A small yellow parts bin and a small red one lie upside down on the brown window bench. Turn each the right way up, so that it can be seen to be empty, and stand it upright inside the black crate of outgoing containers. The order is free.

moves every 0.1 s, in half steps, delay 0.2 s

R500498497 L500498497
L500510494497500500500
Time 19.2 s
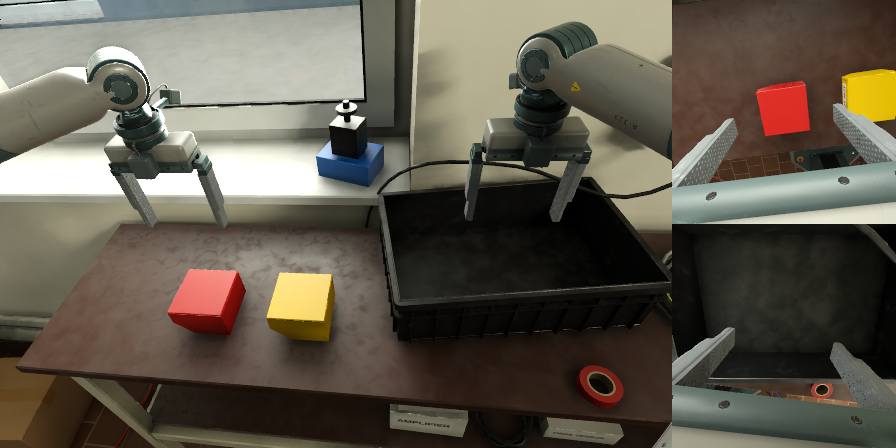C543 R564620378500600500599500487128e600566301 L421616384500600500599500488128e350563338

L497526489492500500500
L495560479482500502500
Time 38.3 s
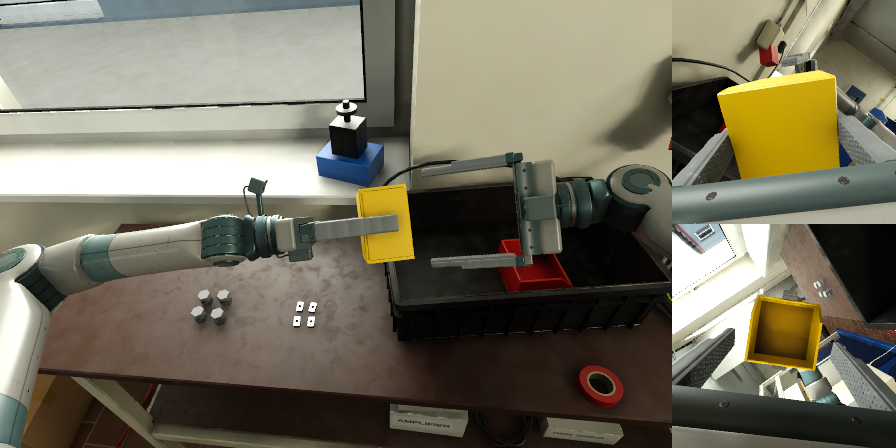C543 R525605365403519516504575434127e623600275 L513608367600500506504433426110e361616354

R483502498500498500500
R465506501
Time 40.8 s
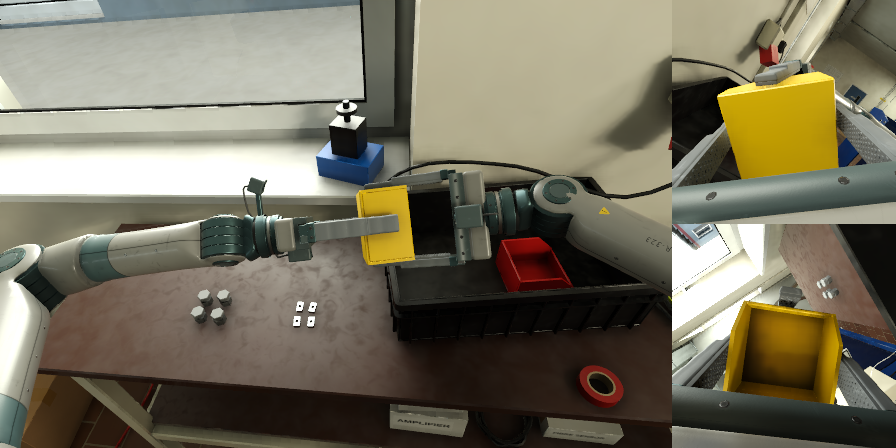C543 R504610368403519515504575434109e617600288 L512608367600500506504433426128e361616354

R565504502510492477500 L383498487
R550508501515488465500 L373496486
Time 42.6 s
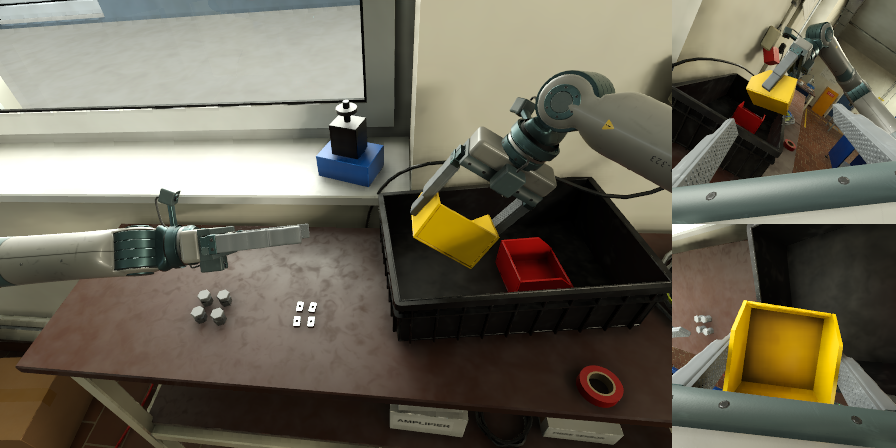C543 R536621375454588512585548478109e609575293 L478609365600500506504433426128e331592334

R527512508520484453500e477466514
R525520508520484453500e479468511
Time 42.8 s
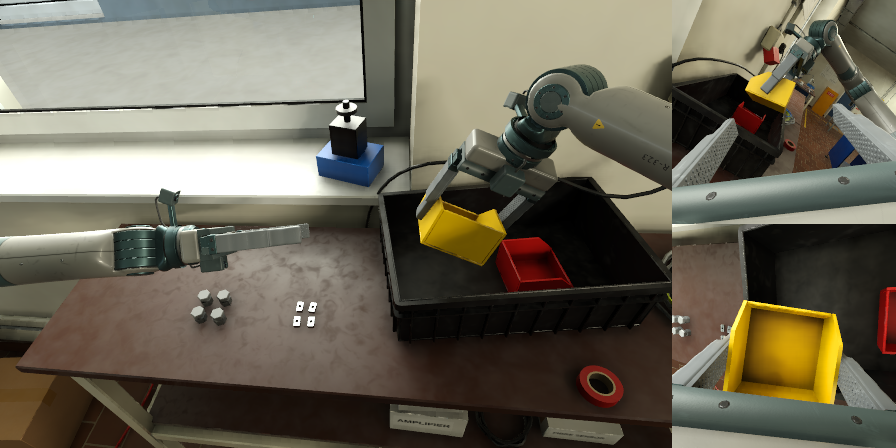C543 R539622376464592516591538484109e608573294 L478609365600500506504433426128e331592334

R520526504520484456500e482476511
R516526503517486459500e482478511
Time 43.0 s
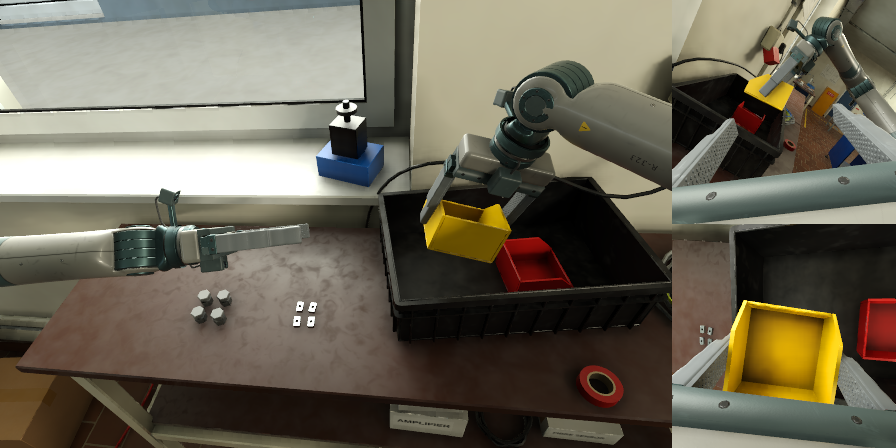C543 R542623377476595519596526490109e606570295 L478609365600500506504433426128e331592334

R510520501514490469500
R504510501
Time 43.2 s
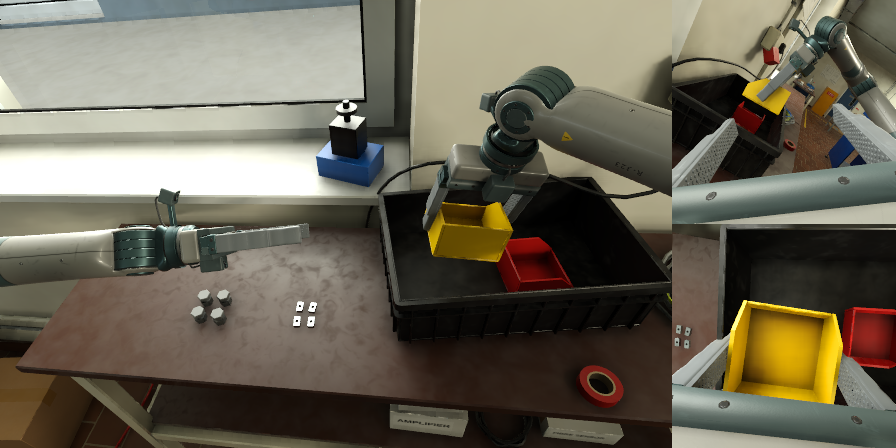C543 R544625378488596524599514496109e605568295 L478609365600500506504433426128e331592334

hold
hold
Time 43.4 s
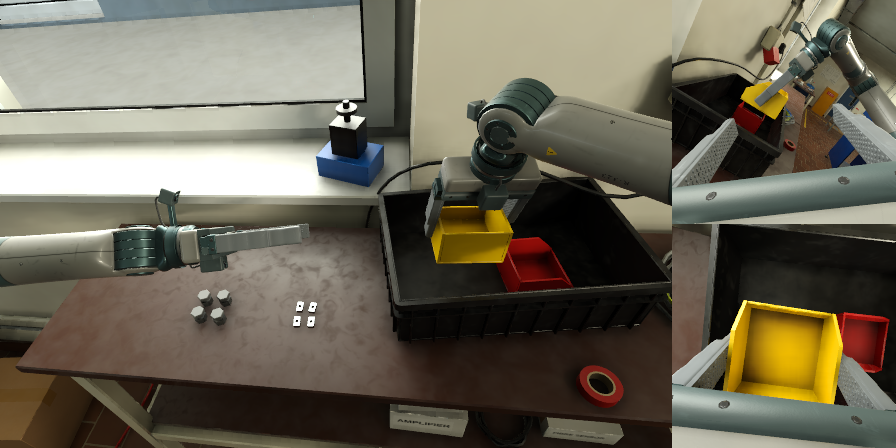C543 R545627378497596528600504499109e604566296 L478609365600500506504433426128e331592334

hold
hold
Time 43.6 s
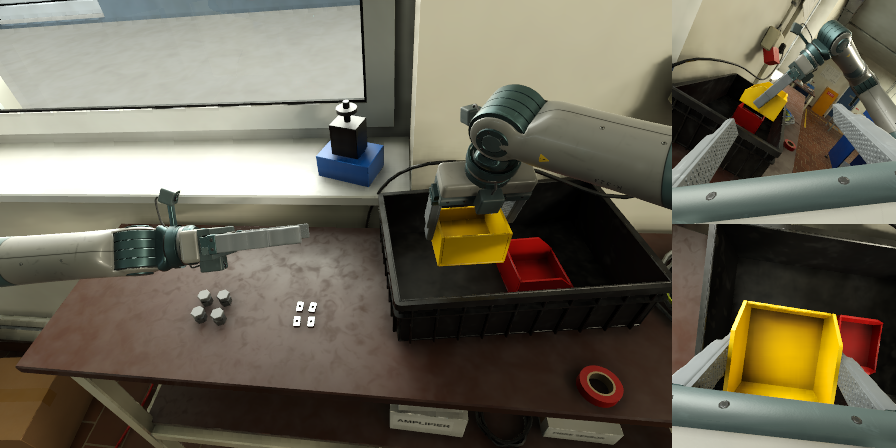C543 R545628378499596529600501501109e603566296 L478609365600500506504433426128e331592334

hold
R500498497
R503498497 L503498497
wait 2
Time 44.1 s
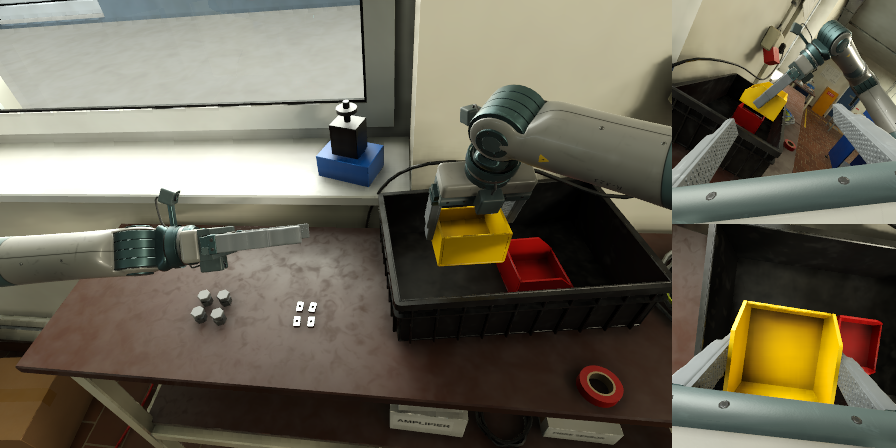C543 R545628378499596529600501501109e603566296 L478609365600500506504433426128e331592334

R500498497 L500498497
hold
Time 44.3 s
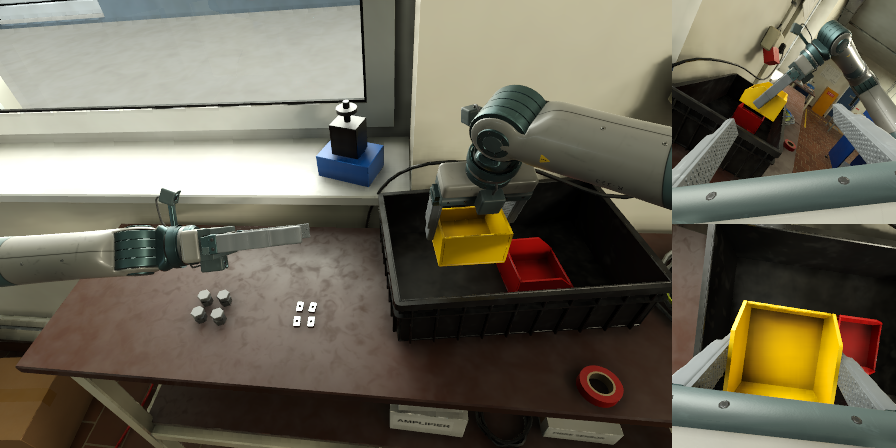C543 R545628378499596529600501501109e604566296 L478609365600500506504433426128e331592334

hold
R494498500
R490504502500500497500
R486528504
R485556505
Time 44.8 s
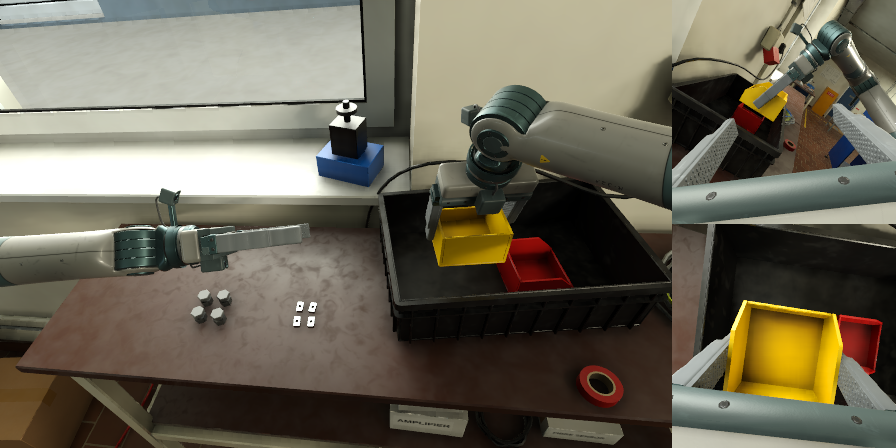C543 R545628378499596529600501501109e604566296 L478609365600500506504433426128e331592334

R489590503
R494612500e501546525
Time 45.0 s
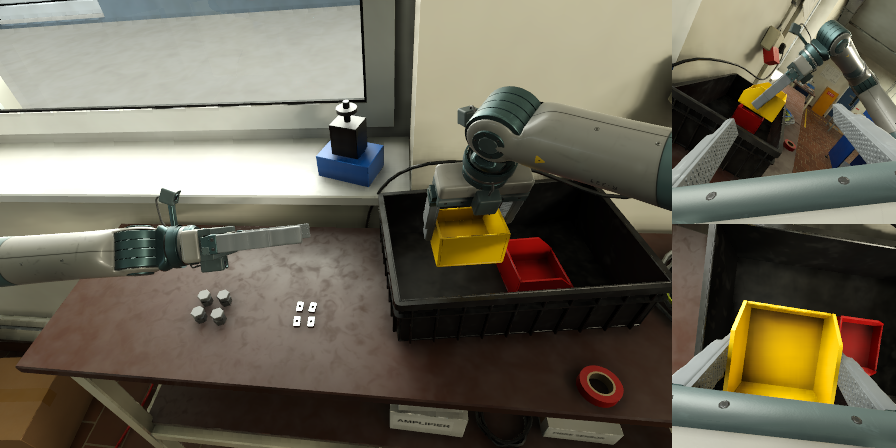C543 R544629379500596529600500501109e603566297 L478608365600500506504433426128e331592334

R499624499e508554521
R500624497e505554521
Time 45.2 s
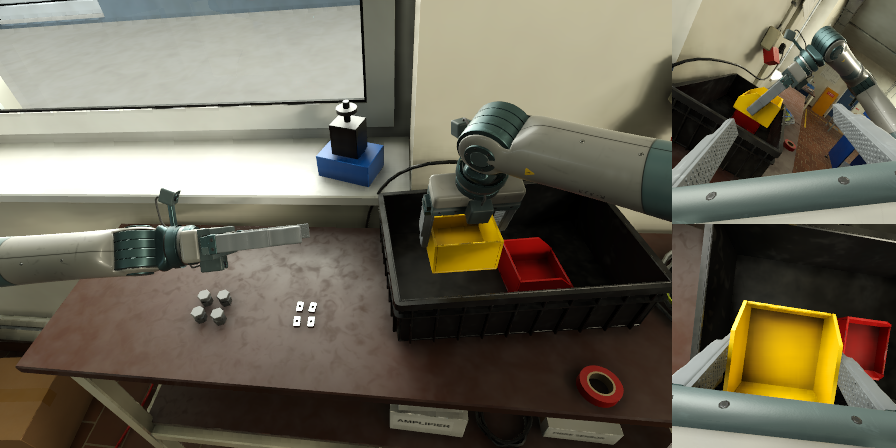C543 R543636379501596529600499500109e602568299 L478608365600500506504433426128e331592334

R501614496e503552521
R500596497
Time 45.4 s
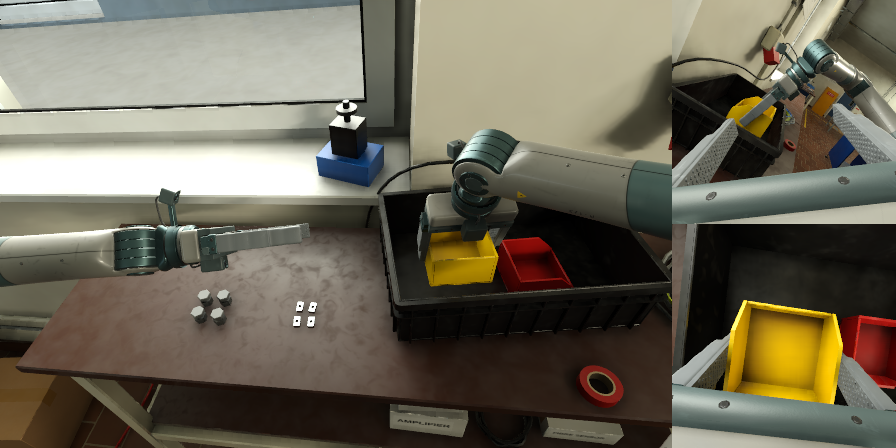C543 R543646380501596529600499500109e603572301 L478609365600500506504433426128e331592334

R498572496
R498548496
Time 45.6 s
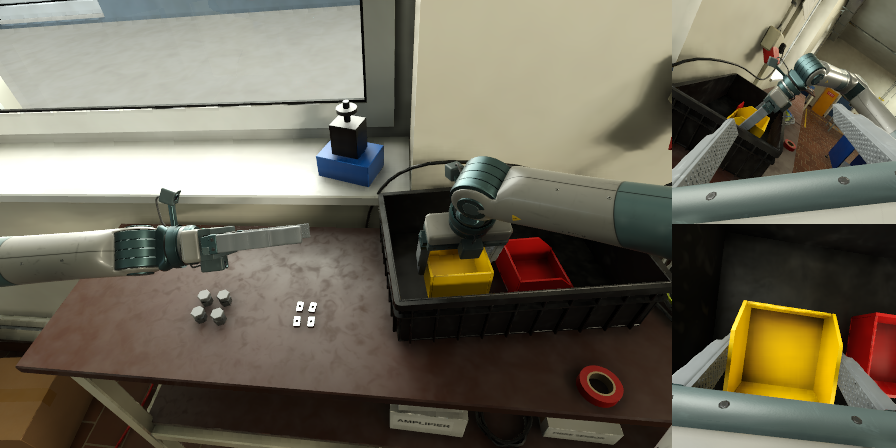C543 R543656380501596529600499500109e604577302 L478609365600500506504433426128e331592334

R500526497
R500514497500500500518
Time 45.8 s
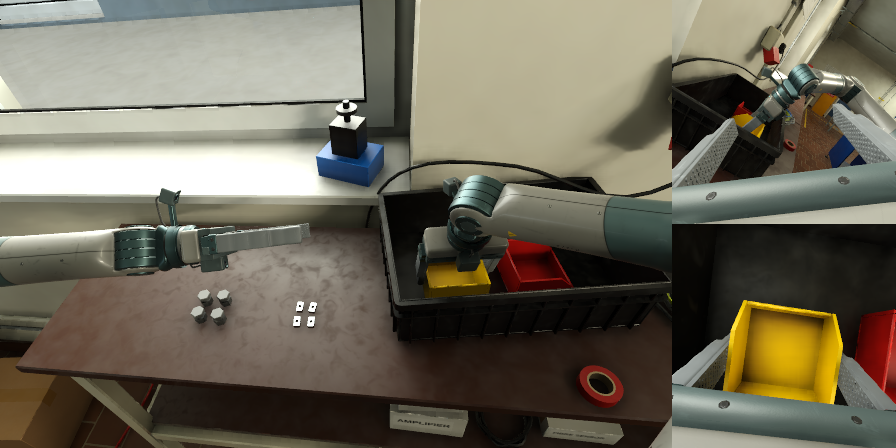C543 R543663379501596529600499501109e604580304 L478609365600500506504433426128e331592334

hold
hold
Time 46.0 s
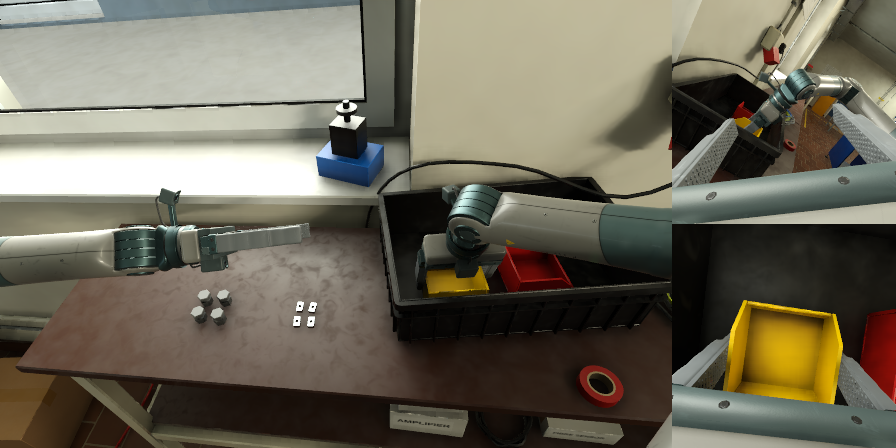C543 R543666379500596529600500501110e604581304 L478608365600500506504433426128e331592334

hold
hold
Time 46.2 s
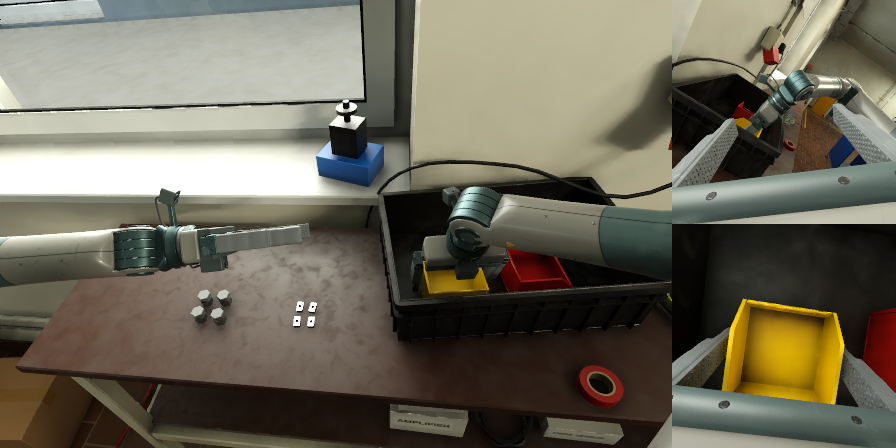C543 R543667379500596529600500501127e604582304 L478608365600500506504433426128e331592334

hold
R501484499
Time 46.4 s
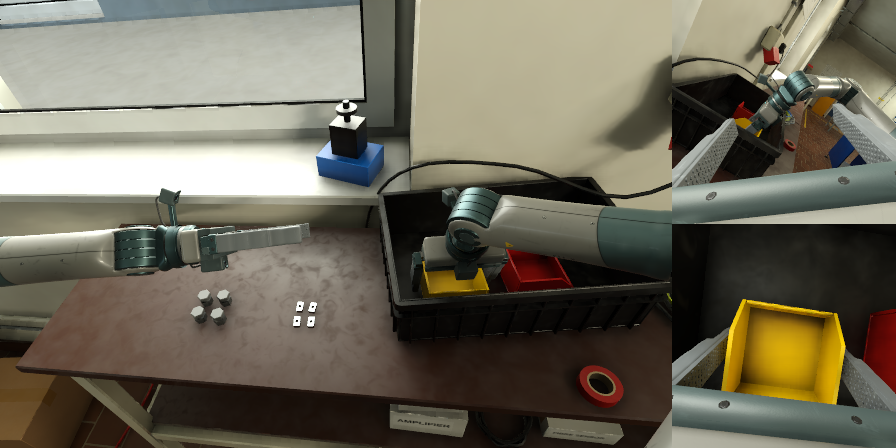C543 R543667379500596529600499501127e604582304 L478609365600500506504433426128e331592334

R501466499
R500432500
R499402499e495456488
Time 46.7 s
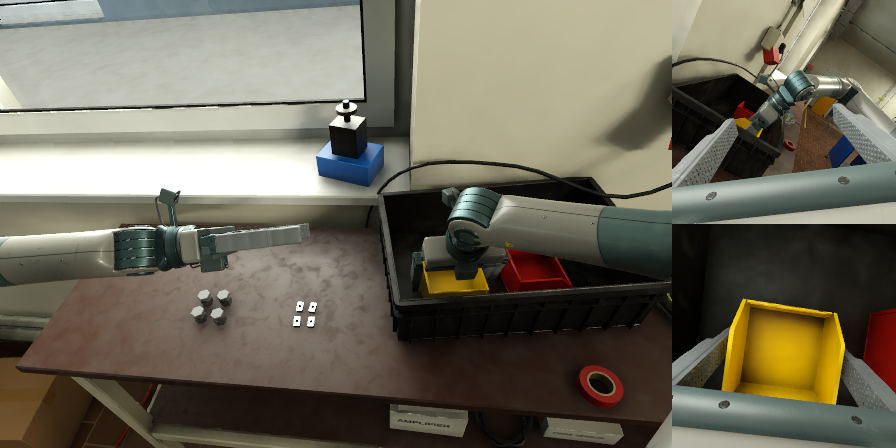C543 R543666379501596529600499501127e604582304 L478608365600500506504433426128e331592334

R499376499e493444483
R500360497e489438482
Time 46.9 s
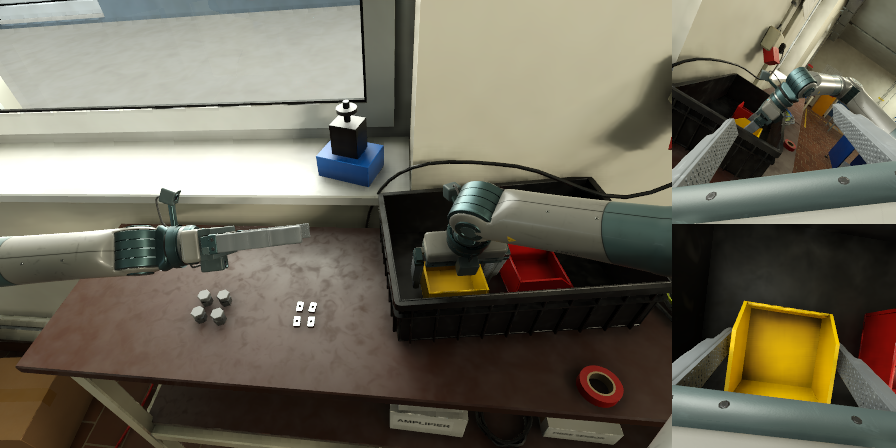C543 R543662379500596529600499501127e604580303 L478609365600500506504433426128e331592334

R498360496e488440484 L500498497
R498368496e485444487
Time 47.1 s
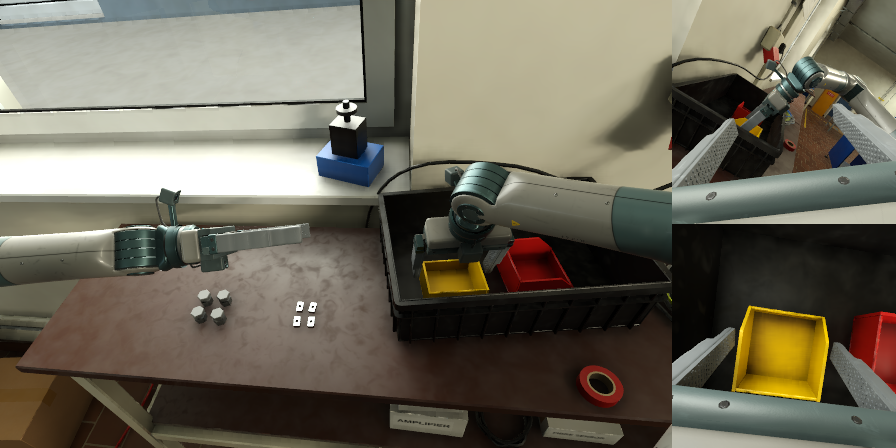C543 R543653380500596529600499500127e604576302 L478608365600500506504433426128e331592334

R500396497e487456491
R499424499
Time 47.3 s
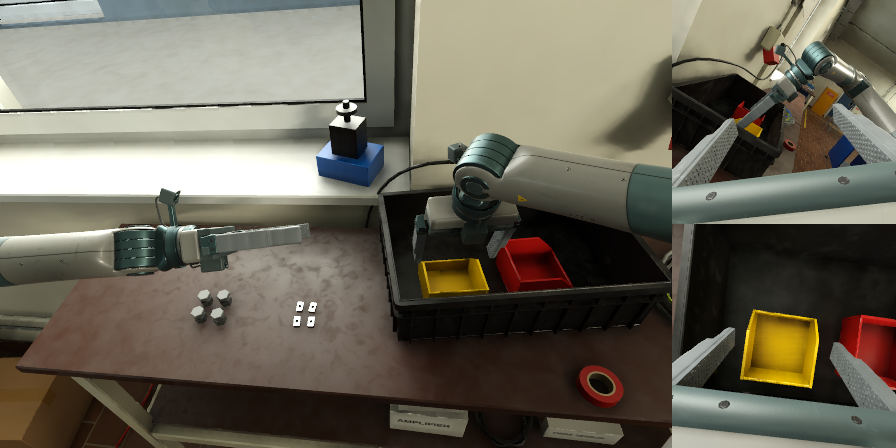C543 R543642379500596529600499501127e603571300 L478608365600500506504433426128e331592334

R500456497
hold
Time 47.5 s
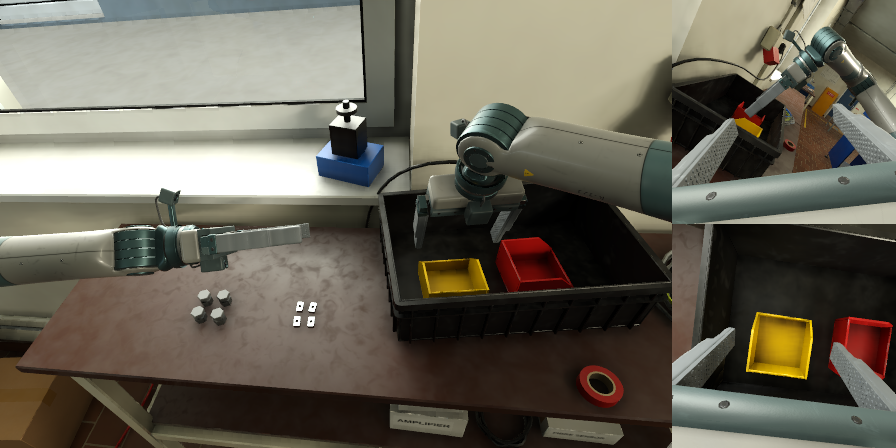C543 R543632379500596529600500501127e602566299 L478608365600500506504433426128e331592334

hold
hold
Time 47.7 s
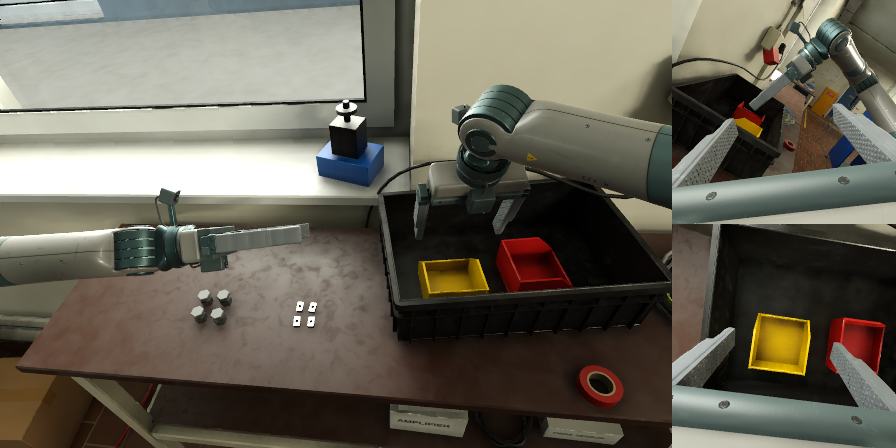C543 R543628379500596529600499501127e601565298 L478608365600500506504433426128e331592334

hold
hold
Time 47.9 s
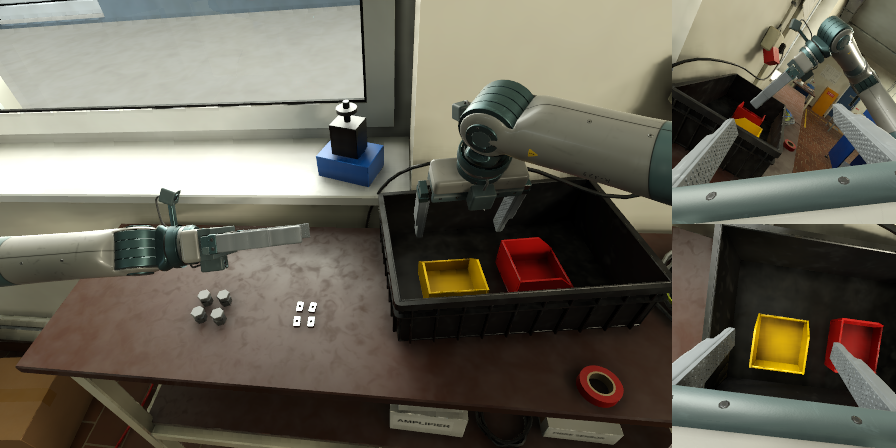C543 R543627379500596529600499501127e601564298 L478608365600500506504433426128e331592334

hold
hold
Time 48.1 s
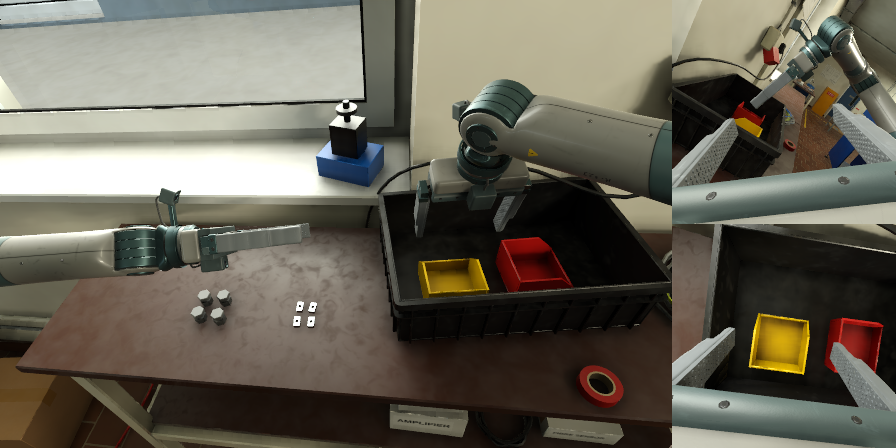C543 R543627379500596529600499501127e601564298 L478608365600500506504433426128e331592334

hold
hold
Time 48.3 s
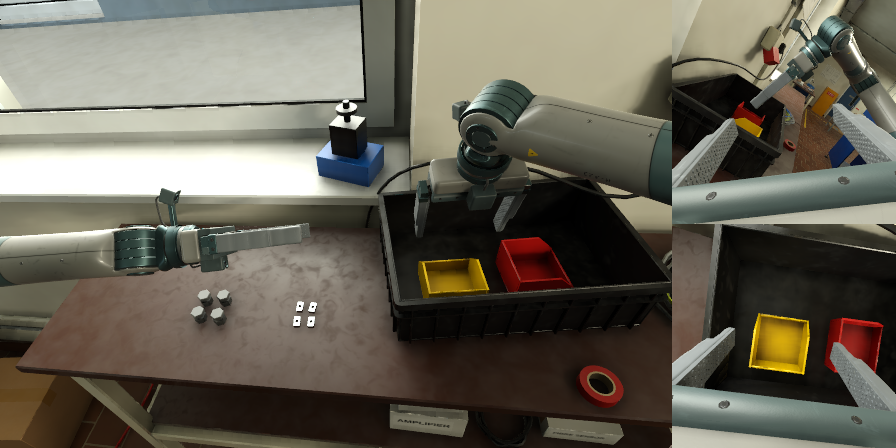C543 R543627379501596529600499501127e601564298 L478608365600500506504433426128e331592334

hold
hold
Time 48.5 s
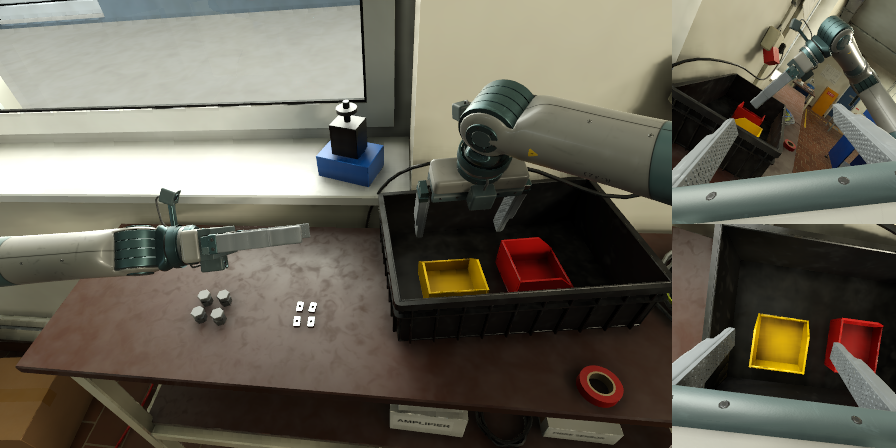C543 R543627379501596529600499501127e601564298 L478608365600500506504433426128e331592334

hold
hold
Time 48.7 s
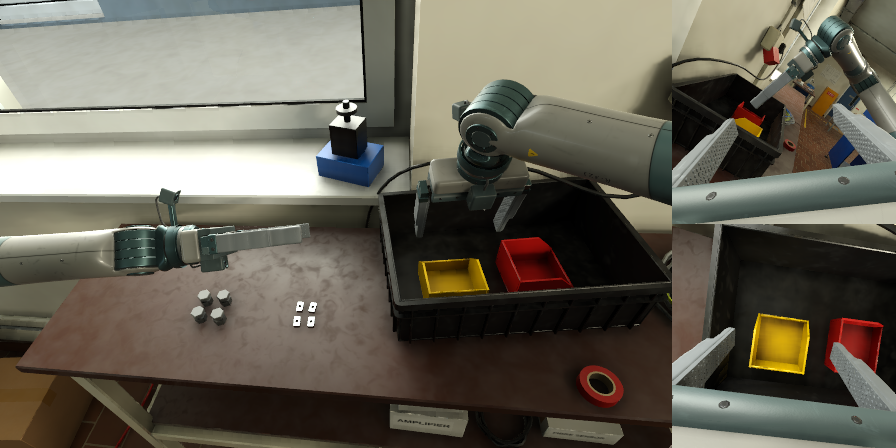C543 R543627379501596529600499501127e601564298 L478608365600500506504433426128e331592334

done
